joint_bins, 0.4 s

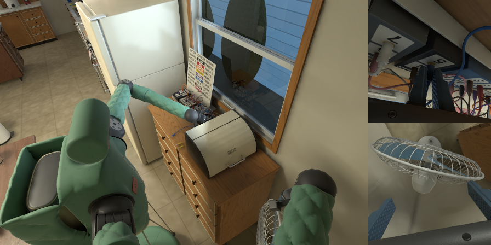R joints -19 125 26 117 122 -78 38, 621 -396 428, 0 0 -100, 0 100 0, 110. L joints 43 78 -64 125 23 -81 98, 660 531 74, 54 48 -69, -67 74 -1, 9. Torso joints 733. Base. Camera 280 -584 1142, 15 72 -68, 95 -29 -9

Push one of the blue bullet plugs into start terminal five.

128 128 128 128 128 128 128 255 127 127 128 127 127 129 129 1 128 128 128 128
